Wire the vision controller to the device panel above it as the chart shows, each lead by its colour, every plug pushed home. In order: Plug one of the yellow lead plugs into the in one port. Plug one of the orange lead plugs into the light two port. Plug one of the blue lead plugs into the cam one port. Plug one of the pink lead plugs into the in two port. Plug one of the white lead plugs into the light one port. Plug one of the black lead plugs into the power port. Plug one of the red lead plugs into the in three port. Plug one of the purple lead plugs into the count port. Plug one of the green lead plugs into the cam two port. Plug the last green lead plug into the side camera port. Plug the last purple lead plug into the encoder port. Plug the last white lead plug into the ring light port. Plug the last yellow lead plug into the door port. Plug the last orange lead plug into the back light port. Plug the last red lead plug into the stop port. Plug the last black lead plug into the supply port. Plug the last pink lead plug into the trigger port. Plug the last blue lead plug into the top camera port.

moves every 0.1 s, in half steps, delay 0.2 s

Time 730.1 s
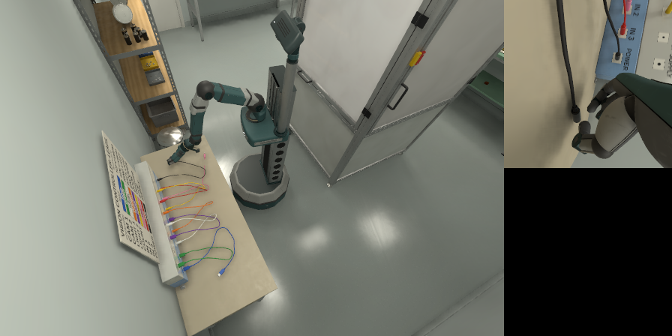C558 R367818470425561525464495407009t517530606i518564607m506543574e442701497

R500514500
hold
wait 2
Rt501505500i500495500
hold
Ri501495500
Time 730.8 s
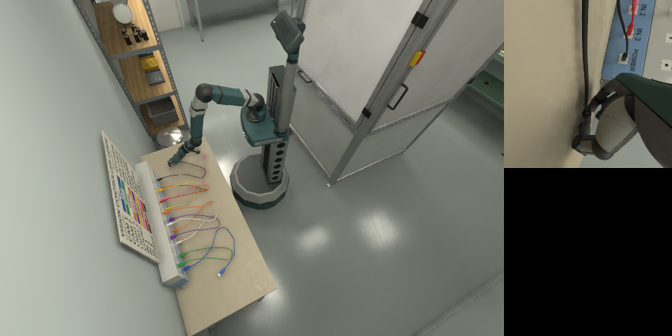C558 R367821470425561525464495407011t517529606i518565608m506543574e441703496

Ri501495500
Ri500495500
Rt501498500i500499499
Rt500500499i500499498m500500498
Rm500500497
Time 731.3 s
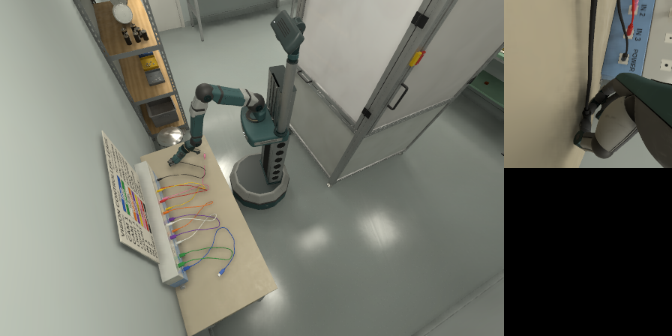C558 R367821470425561525464495407003t517533606i518558608m506543574e441703496

Rt500502500i500498500m500500497
Rm500500497
Rm500500497
Ri501497499
Rt501502500m500500498
